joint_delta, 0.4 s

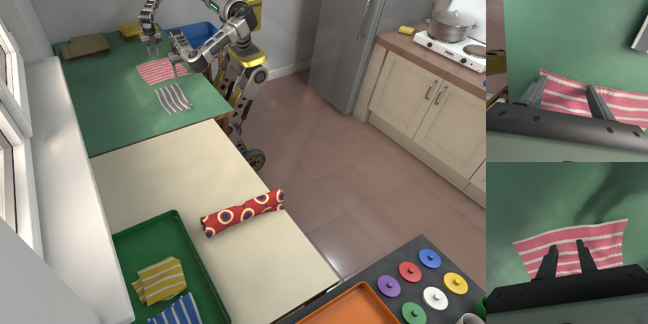R joints 85 58 -101 111 82 -77 -37, 402 -247 54, 0 0 -100, -100 -3 0, 33. L joints 64 9 -90 104 64 -92 6, 313 -42 14, 0 0 -100, 100 3 0, 70. Torso joints 374. Base. Camera 765 1511 919, -33 -61 -72, -88 48 0

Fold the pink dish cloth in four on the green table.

R492501497489494510480500 L524501527477528487473472 B500500500
